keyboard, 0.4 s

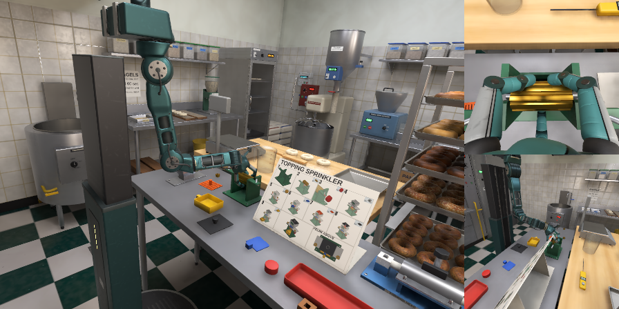R 119 526 1220, 49 76 44, 30 32 -90, 47, tips 0 -20 147, 18 10 147, -47 27 153. Base. Camera 634, 2 32 95, 100 -6 0

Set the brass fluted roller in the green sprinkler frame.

> z62 thumb 0 -34 5 index 38 22 3 middle -6 4 0
